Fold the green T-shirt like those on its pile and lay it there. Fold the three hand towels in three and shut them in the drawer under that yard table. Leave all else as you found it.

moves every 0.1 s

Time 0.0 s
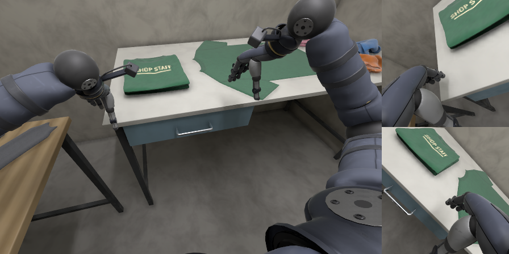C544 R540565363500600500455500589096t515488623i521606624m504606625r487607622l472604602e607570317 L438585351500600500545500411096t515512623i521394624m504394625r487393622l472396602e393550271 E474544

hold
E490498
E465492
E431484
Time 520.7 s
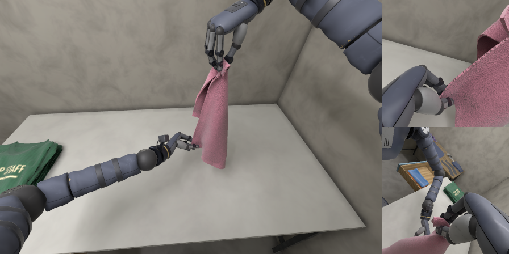C545 R519545352488599494410487459001t518535625i522551626m505550627r487547622l472549609e587532310 L505635360589544510511500401000t516462625i522447626m508450627r488453622l472451609e400601286 E500545

hold
hold
hold
hold
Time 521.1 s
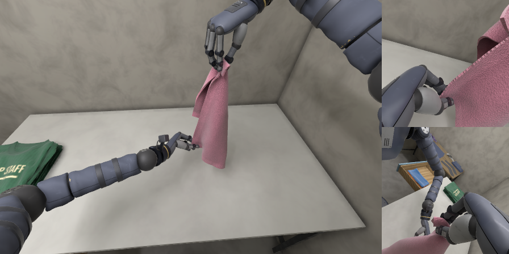C545 R519545352488599494410487459001t518535625i522551626m505550627r487547622l472549609e587532310 L505635360589544510511500401000t516462625i522447626m508450627r488453622l472451609e400601286 E500545

hold
hold
hold
hold
hold
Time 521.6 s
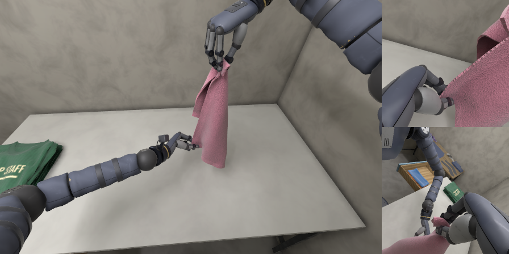C545 R519545352488599494410487459001t518535625i522551626m505550627r487547622l472549609e587532310 L505635360589544510511500401000t516462625i522447626m508450627r488453622l472451609e400601286 E500545

hold
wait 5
L499499500499500501500
R502500500500502500500 L497498501500500502500
R503500500500505500500 L494496504501501502500
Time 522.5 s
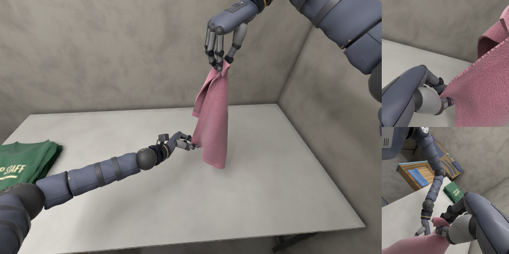C545 R519545352488599494409487460001t518535625i522551626m505550627r487547622l472549609e587532310 L505634360589545510511500401000t516462625i522447626m508450627r488453622l472451609e400600286 E500545

R505501500501508500500 L492494505501501503500
R506502500501510501500 L489492507502502505500
R507502500500512501500 L487490508502502506500
R507502500500513500500 L486489509502502507500
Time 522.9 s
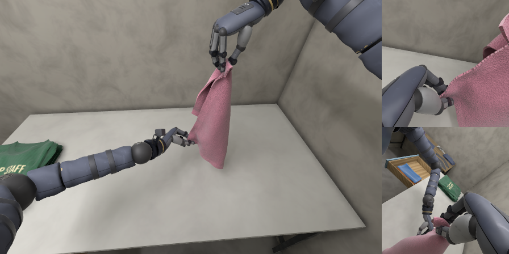C545 R521546352487599497404486474001t518535625i522551626m505550627r487547622l472549609e594533307 L500631363586550509509503400000t516462625i522447626m508450627r488453622l472451609e396592289 E500545

R507503500501514500500e520498488 L486489508503503507500
R507503501501514501500 L486489508503503506500
R507502500500514501500 L486489508502503506500
R506504500500514500500 L487489509502503507500
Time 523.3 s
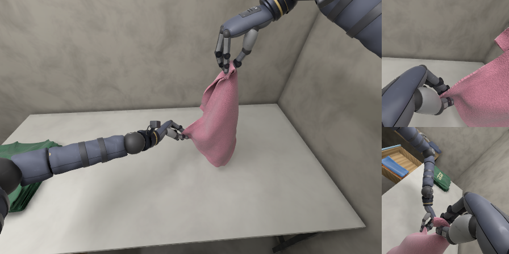C545 R524547353486599500401486495001t518535625i522551626m505550627r487547622l472549609e602533302 L493627367581558508504507400000t516462625i522447626m508450627r488453622l472451609e393581293 E500545

R506504501501514500500 L487489509503503507500
R506504501501514501500 L487489509503502507500
R506505501501514501500 L487489508502502506500e498469507
R506505501501514500500 L488488507502503506500e500470507
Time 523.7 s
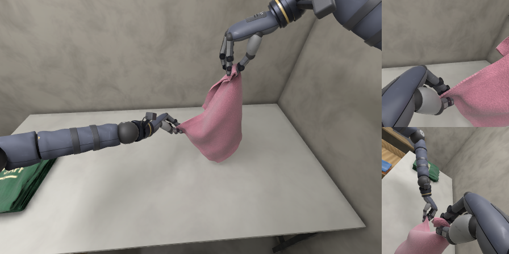C545 R527550353485599504403485516001t517535625i522551626m505551627r487547622l472549609e609534297 L487622370575566507499511401000t516462625i522447626m508450627r488453622l472451609e392568296 E500545

R505505501500514500500 L489488508502503507500e500471505
R504506501500514500500 L489489508503503507500e503472506
R504507502501514500500 L489489508503503506500
R505506502501514501500 L488490507502502506500
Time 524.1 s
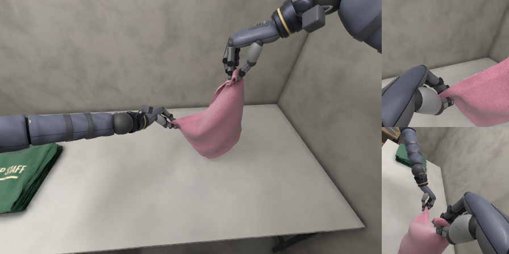C545 R529554354487599508408485537001t517535625i522551626m505551627r487547622l472549609e614533293 L482619374568573507494515401000t517462625i522447626m508450627r488453622l472451609e392557298 E500545

R504507501500514501500 L489490507502502507500
R504508501500514500500 L489489507503503507500
R504508502501514500500 L490489507503503507500
R504508502501514500500 L489490508502503507500
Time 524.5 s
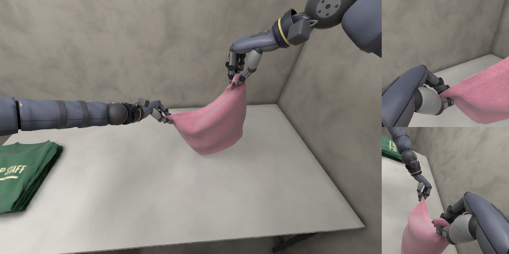C545 R531557355488599511419483556001t517535625i523551626m505551627r487547622l472549609e617533289 L477614377561579507488518402000t517462625i522447626m508450627r488453622l472451609e394546299 E500545

R503508502501514500500e503493492 L490490507502503506500
R503510502500514500500 L491490507503502506500
R502510502500514501500 L490491507503502507500
R502510503501514501500 L490490507502503507500
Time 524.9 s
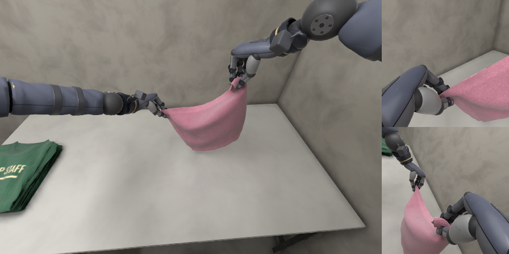C545 R532560356490598514433482572001t516535625i523551626m505551627r487547622l472549609e618530287 L472609380553584508483520404000t517462625i522447626m508450627r488453622l472451609e398534300 E500545

R503511503501514500500 L490490507502503507500
R502511503500514500500 L492490506502503507500
R501511502500514500500 L492491506503502506500
R501512502501514500500 L492492506503502506500
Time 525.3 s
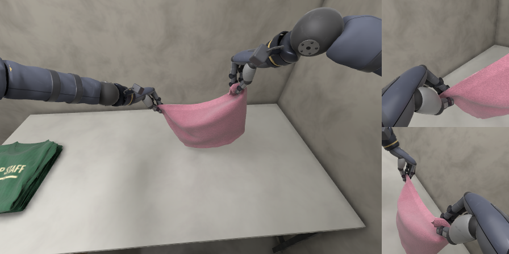C545 R533565358493598517450482584001t516535625i523551626m505551627r487547622l472549609e618529287 L467605383545589509477521405000t517462625i522447626m508450627r488453622l472451609e403525300 E500545

R500511503501513500500 L493493505502503506500e506490499
R500511503500511500500 L494492505502502505500e502495499
R501511502500511500500 L493492506502502506500e500496498
R501512502500513500500 L492492506502503506500e500496498
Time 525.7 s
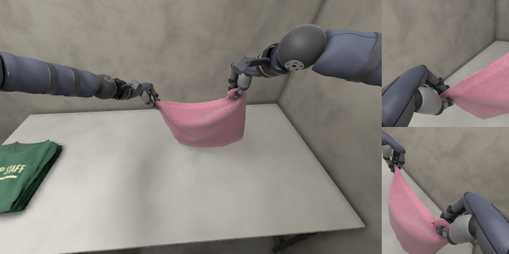C545 R534570359496598519466481592001t516535625i523550626m505551627r487547622l472549609e616529289 L464602386537592510472522407000t517462625i522447626m508450627r488453622l472451609e404522300 E500545

R500514503500514500500 L492492506502503506500e500497499
R500515504501514500500 L492492506503502507500e501496499
R500514504501514500500 L492493506503502507500e502495499
R500515503500514501500 L493493506503503507500e503495499
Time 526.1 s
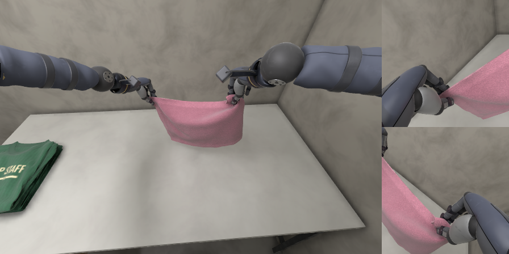C545 R534577360499598520487480597001t515535625i523550626m505551627r487547622l472549609e612529293 L461599388528595513466522409000t517462625i522447626m508450627r488453622l472451609e405521299 E500545

R499515503500514501500 L494492506503503507500e503495499
R499515504501514500500 L494491505502502506500
R499515504501514500500e483499513 L494492505502502506500
R498516504500514500500 L493492505503503507500
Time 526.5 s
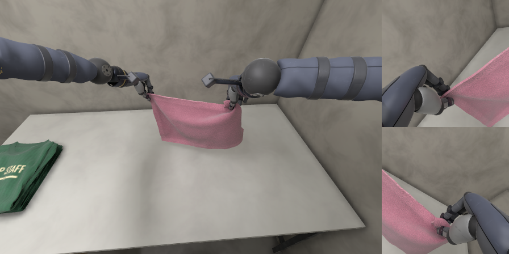C545 R534584362503598521508479597001t515535625i523550626m505552627r487547622l472549609e606530299 L457596391519597515460522411000t517462625i522447626m508450627r488453622l472451609e406518299 E500545

R498515504500513500500 L494492505503503506500
R499515503500512500500 L496493504502502505500e501498499
R499512503500511500500 L497495503501502505500e501499500
R499509503500508500500 L497495503501502504500e501498500
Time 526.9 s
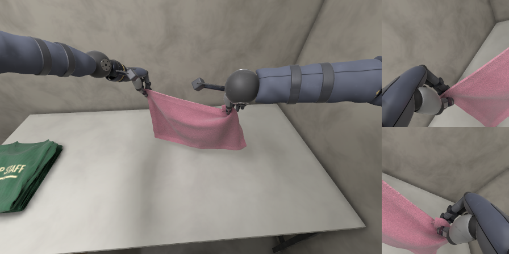C545 R533590364506598520526479594001t515535625i523550626m505552627r487547622l472549609e599531304 L455592393511598518455521413000t517462625i522447626m508450627r488453622l472451609e407517299 E500545

R499506501500505500500 L498497502501501502500e501499500
R500503500 L499499500501500501500
hold
hold
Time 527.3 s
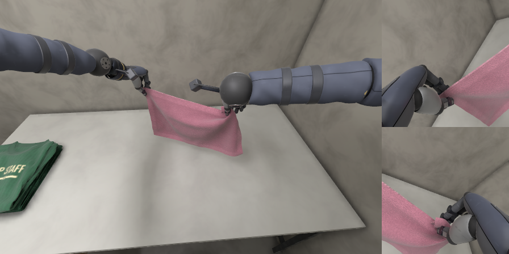C545 R533592364507598520531479593001t515535625i523550626m505552627r487547622l472549609e597532305 L454592393509598519454521414000t517462625i522447626m508450627r488453622l472451609e408516299 E500545

hold
hold
hold
hold
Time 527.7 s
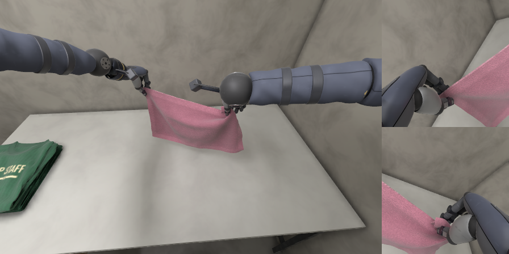C545 R533592364507598520530479593001t515535625i523550626m505552627r487547622l472549609e597532305 L454592393509598519454521414000t517462625i522447626m508450627r488453622l472451609e408516299 E500545

hold
hold
hold
hold
